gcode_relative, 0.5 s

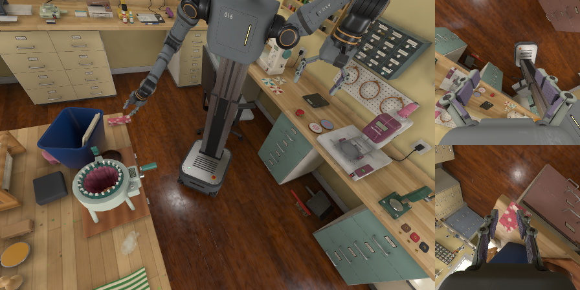R 329 -467 916, 14 -54 -83, 30 82 -48, 38. L 401 338 1443, 0 0 -100, 0 -100 0, 106. Camera 1027 166 1756, -64 -7 -77, -32 93 18

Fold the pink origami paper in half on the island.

T1 G91 G1 X-12.9 Y8.7 Z-8.0 A-15.4 B1.8 C13.4 S42.0
T2 G91 G1 X-0.1 Y0.4 Z-0.1
